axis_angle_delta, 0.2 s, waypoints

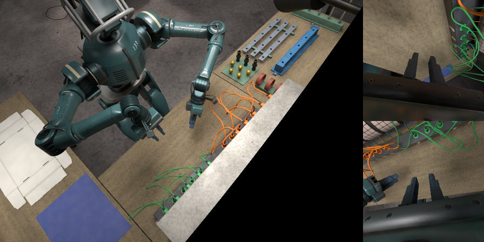R 465 -150 315, 25 16 -96, -7 -98 -19, 23. L 465 32 159, 12 -51 -85, 66 -60 45, 23. Base. Camera 870 -337 1134, -40 31 -86, 72 68 -9

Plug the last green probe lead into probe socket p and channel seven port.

right position: -6.0 0.4 -1.4; rotation: 0.41 0.91 -0.11 7.0
left position: -3.9 3.1 2.1; rotation: 0.53 -0.37 -0.76 22.3
base: 0.0 0.0 0.0
